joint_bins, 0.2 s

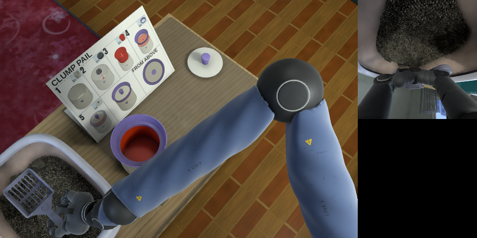R joints 125 17 -124 117 -31 -17 51, 782 150 151, 53 46 -71, -70 71 -6, 0, tips 0 -4 166, 15 -26 117, -15 31 178. Torso joints 531. Base. Camera 444 -29 1173, 30 -26 -92, -65 -76 0

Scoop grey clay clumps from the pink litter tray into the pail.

128 134 130 126 124 151 130 0 128 128 128 128 128 128 128 128 128 129 128 128 127
